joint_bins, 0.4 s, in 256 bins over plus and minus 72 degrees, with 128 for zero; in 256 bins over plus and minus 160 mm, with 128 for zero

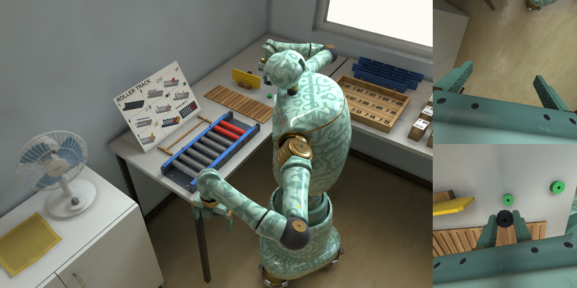R joints 106 131 -92 130 -129 112 77, 202 -534 903, -1 -1 -100, -91 42 0, 28. L joints 127 95 -101 123 -130 127 -121, 362 443 967, 1 -1 -100, -97 25 -1, 110. Torso joints 237. Base. Camera 196 1128 1998, 14 -71 -69, -99 -14 -5

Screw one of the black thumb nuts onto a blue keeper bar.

126 96 128 136 131 125 122 0 128 128 129 128 128 129 127 255 127 128 128 128
